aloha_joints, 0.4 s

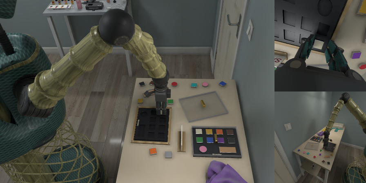R joints 140 25 6 119 -51 -30 71, 629 -311 46, 0 0 -100, 58 81 0, 45. Torso joints 578. Base. Camera 132 -1164 1136, 29 66 -69, 88 -47 -9
[2.439, 0.430, 0.103, 2.079, -0.888, -0.517, 1.236, 0.40, 0.578, 0.000, 0.000, 0.000]

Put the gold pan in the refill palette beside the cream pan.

[2.463, 0.309, 0.179, 2.179, -0.886, -0.461, 1.329, 0.40, 0.578, 0.000, 0.000, 0.000]
